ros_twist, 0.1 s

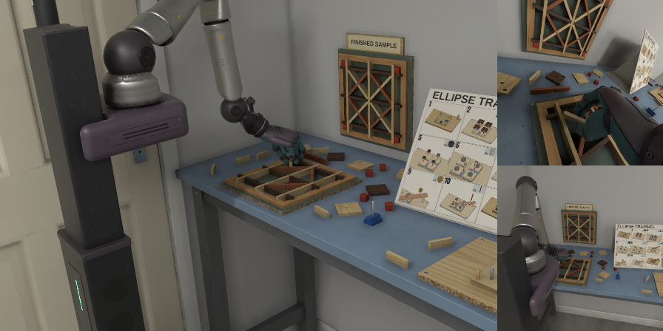R 523 23 922, 28 7 -96, 71 -69 15, 14, tips 15 32 124, 24 61 125, 6 61 125, -10 40 64, -22 40 57. Base. Camera -475 -1225 1508, 53 78 -35, 81 -59 -8

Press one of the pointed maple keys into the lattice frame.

twist: {linear: {x: 0.000, y: 0.000, z: 0.050}, angular: {x: 0.00, y: 0.00, z: 0.00}}
gripper: {position: 0.014}
thumb: {thumb_x: 0.000, thumb_y: 0.000, thumb_z: 0.000}
index: {index_x: 0.000, index_y: 0.000, index_z: 0.000}
middle: {middle_x: 0.000, middle_y: 0.000, middle_z: 0.000}
ring: {ring_x: 0.000, ring_y: 0.000, ring_z: 0.000}
little: {little_x: 0.000, little_y: 0.000, little_z: 0.000}
cmd_vel: {linear: {x: 0.000, y: 0.000}, angular: {z: 0.00}}
